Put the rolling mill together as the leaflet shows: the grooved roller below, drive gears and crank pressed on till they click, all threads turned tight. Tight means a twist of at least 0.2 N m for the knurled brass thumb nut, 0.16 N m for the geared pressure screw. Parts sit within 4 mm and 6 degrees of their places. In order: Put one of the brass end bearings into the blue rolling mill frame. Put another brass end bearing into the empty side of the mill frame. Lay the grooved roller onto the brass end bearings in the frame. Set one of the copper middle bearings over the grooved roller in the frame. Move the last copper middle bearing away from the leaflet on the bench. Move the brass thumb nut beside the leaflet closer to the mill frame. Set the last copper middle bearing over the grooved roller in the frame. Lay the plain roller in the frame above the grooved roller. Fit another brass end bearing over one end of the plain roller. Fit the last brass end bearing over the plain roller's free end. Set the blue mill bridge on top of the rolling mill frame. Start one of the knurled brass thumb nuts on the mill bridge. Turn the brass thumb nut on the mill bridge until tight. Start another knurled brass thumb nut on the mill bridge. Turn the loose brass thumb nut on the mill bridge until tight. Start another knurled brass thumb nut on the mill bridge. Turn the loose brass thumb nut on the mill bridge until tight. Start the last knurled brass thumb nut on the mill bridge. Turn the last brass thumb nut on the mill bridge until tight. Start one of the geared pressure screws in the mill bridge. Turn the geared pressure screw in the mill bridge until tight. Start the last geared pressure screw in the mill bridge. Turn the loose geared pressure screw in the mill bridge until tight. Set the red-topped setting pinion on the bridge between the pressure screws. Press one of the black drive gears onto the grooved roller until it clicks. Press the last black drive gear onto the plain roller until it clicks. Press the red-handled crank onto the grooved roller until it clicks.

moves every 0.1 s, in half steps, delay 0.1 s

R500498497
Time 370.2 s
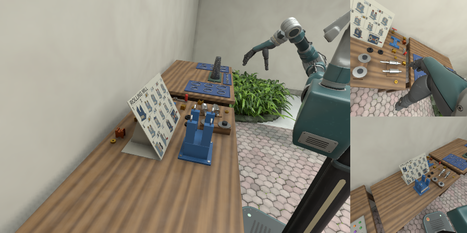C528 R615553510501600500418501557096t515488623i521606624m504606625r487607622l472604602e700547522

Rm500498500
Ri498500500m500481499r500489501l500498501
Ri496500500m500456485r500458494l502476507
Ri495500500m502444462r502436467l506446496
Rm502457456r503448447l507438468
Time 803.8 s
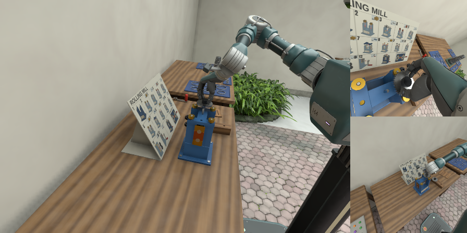C528 R544579447499600498443501582036t515521625i524573626m507572626r490540566l479539560e597509496

R504502502500388500500e607548568
R504504502500392500500
R500502500500398500500
R500502500498406501500
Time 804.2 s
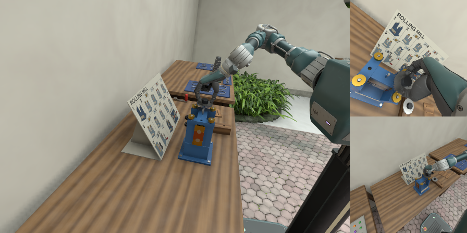C528 R545580447500600499400500509036t515521625i524573626m507572626r490540566l479539560e621520511

R500502500497412500500
R500500500497436500500e530514511
R500498500498468501500
hold
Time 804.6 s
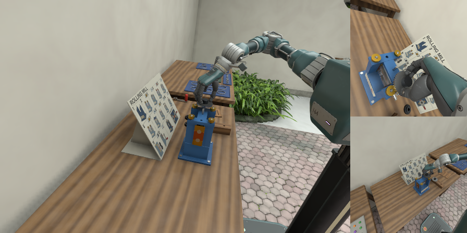C528 R544580448500600499408499460036t515521625i524573626m507572626r490540566l479539560e627523514

hold
hold
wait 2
R502502499
hold
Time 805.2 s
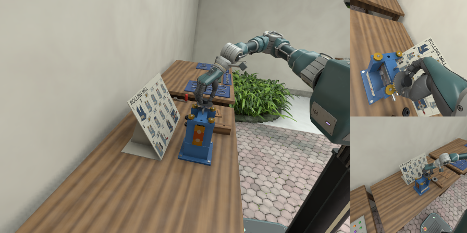C528 R544580448499600498410498456036t515521625i524573626m507572626r490540566l479539560e627523514

hold
hold
Rt500505500i500496500m500496500
R503500497500502500500t500506500i500490500m500490500
R503500497500506500500t500506500i500492500m500494500
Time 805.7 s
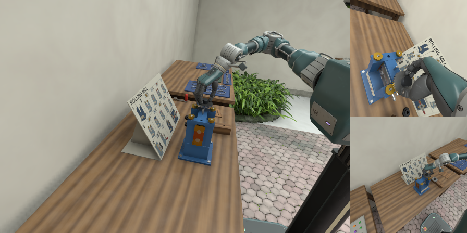C528 R544580448499600498410498456034t515522625i524572626m507572626r490540566l479539560e627523514

R502498499500512500500t500506500i500494500m500494500
R502500499502526499500t500502499i499498499m499497499
R503500497502542499500t502517495i498491497m499490496r500500498l500500499
R502500496500566500500t504531487i497483494m499484492r500500497l500500497e472500492
